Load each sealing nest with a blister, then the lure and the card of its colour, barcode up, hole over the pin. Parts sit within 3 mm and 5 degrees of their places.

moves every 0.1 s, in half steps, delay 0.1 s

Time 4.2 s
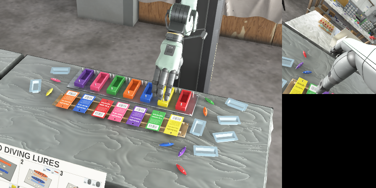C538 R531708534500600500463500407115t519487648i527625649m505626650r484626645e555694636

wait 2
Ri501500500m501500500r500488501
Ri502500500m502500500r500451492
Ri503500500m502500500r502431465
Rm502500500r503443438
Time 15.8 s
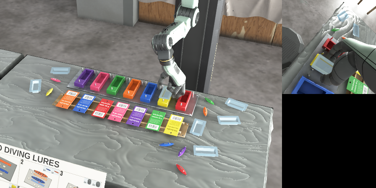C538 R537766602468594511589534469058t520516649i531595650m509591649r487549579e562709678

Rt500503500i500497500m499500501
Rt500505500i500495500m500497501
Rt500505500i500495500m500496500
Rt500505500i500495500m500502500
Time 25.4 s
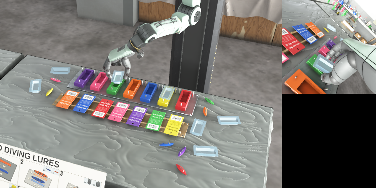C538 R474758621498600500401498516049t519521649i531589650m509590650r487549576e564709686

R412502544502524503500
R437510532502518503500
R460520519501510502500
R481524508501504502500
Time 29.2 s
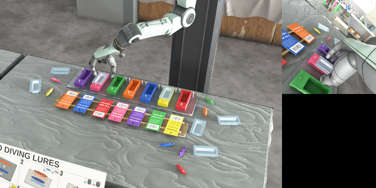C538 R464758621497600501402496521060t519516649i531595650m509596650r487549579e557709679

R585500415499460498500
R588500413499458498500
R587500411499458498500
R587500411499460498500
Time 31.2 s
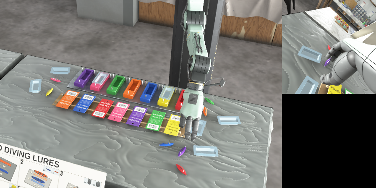C538 R558759526498600498474498403060t519516649i531595650m509596650r487549579e565700646

R557528441498472497500
R538528460499482498500
R521520477497490499500
R506508491
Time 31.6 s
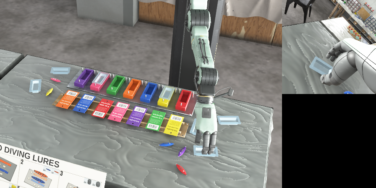C538 R570765514499600498493498400060t519516649i531595650m509596650r487549579e567691631

R500502500
hold
hold
R497510499
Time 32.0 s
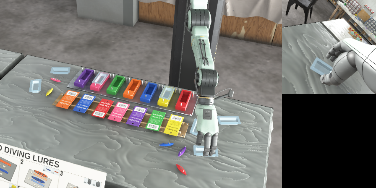C538 R570765514499600497493497400060t519516649i531595650m509596650r487549579e567691631

R494518499500502500500
R497522499
R500524500
R500522500
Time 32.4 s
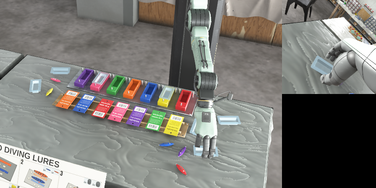C538 R569770514499600497492497400060t519516649i531595650m509596650r487549579e567690629

R500516500
R500510500
hold
hold
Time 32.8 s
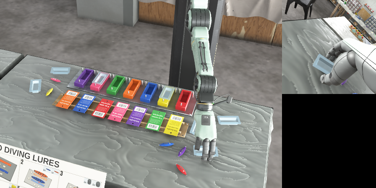C538 R569772514499600497492497400060t519516649i531595650m509596650r487549579e567690628

hold
Rt500504500i499496500m500496500
R500500500501500497500t500505500i499495500m500495500
Rt500505500i500495500m500495500
R497500499500500500500t500505500i500494500m500495500
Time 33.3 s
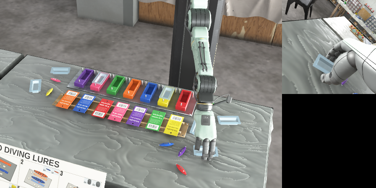C538 R569772514501600497492497400051t519520649i531591650m509591650r487549579e567690628

Rt500504500m500495500
R500498500t500502500i500499500m500499500
Rr500500498
Rr500500497
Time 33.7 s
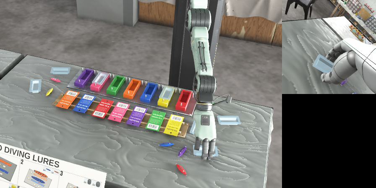C538 R569772514500600497492497400049t519521649i531589650m509590650r487549579e567690628

R500498500t501504499i500497499m499498499
R500486500m499497499r500500498
R499472503500498500500
R498456516500494500500
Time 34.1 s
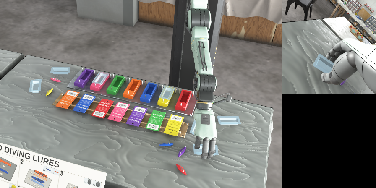C538 R569769514500600497493497400048t520521649i531588650m508589650r487549576e567691630

R495446529500486500500
R491452552500476500500
R486466574500466500500
R483482593503458501500
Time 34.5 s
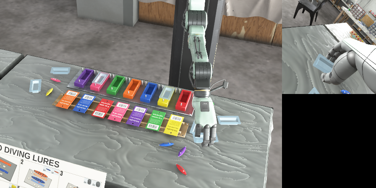C538 R567759525500600496510496401048t520521649i531588650m508589650r487549576e564698643

R480494604503450501500
R479500613502446499500
R479502617502444499500
R480502621502444499500t499504500m501499500
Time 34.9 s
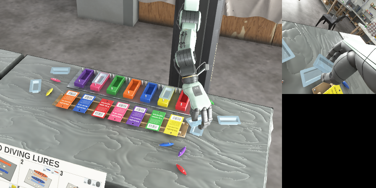C538 R563758549501600496547496412048t520521649i531588650m508589650r487549576e561705660

R479502624502442499500
R478502623503442498500
R478502623504442499500
R480502614503446501500
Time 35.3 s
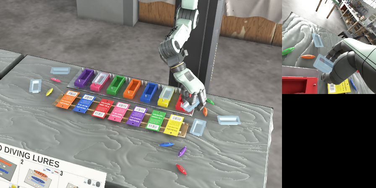C538 R559758576502600497580496440048t519521649i531588650m509589650r487549576e561708672

R482502603503452501500
R486508581504462499500
R491520552504474499500
R494528528504486499500
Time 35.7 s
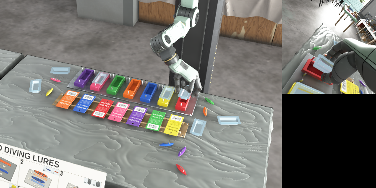C538 R556759593503600497593496463048t519521649i531588650m509589650r487549576e561709677

R498528511503494501500
R499520503
hold
hold
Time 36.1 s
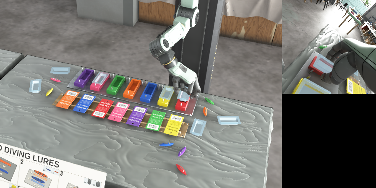C538 R556764595503600499595497468048t519521649i531588650m509589650r487549576e562709678

hold
R500502500t501504499m499498499
R500504500500502500500
R499506503
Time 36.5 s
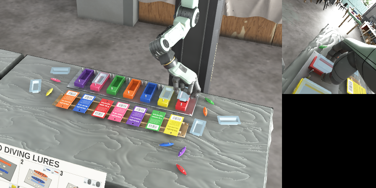C538 R556764595503600499594497467047t519522648i531588650m508589650r487549576e562709678

R499510503
R500516500
R499518498
R499514498
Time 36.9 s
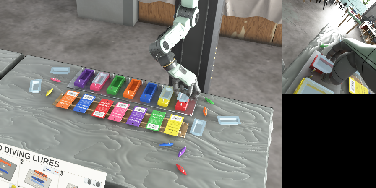C538 R556768595503600499594497467047t519522648i531588650m508589649r487549576e562709678

R500508500
hold
hold
R500502500
hold
